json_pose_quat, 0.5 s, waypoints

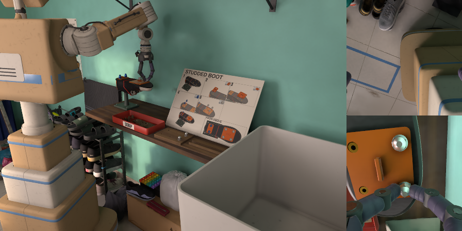R 461 -348 940, 0 0 -100, 83 -55 0, 8, tips 0 -12 146, 0 12 146. L 272 218 727, 0 0 -100, 0 -100 0, 126, tips 0 75 146, 0 -74 147. Base. Camera -911 -860 1269, 91 24 -35, 25 -97 0
{"right": {"position": [0.461, -0.348, 0.940], "rotation": [0.002, -0.881, -0.473, 0.001], "gripper": 0.008, "thumb": [0.000, -0.012, 0.146], "index": [0.000, 0.012, 0.146]}, "left": {"position": [0.272, 0.218, 0.727], "rotation": [0.000, -1.000, 0.000, 0.001], "gripper": 0.126, "thumb": [0.000, 0.075, 0.146], "index": [0.000, -0.074, 0.147]}, "base": [0.000, 0.000, 0.000]}

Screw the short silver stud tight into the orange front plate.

{"right": {"position": [0.461, -0.348, 0.941], "rotation": [0.001, -0.858, -0.514, 0.001], "gripper": 0.016, "thumb": [0.000, -0.017, 0.146], "index": [0.000, 0.016, 0.146]}}
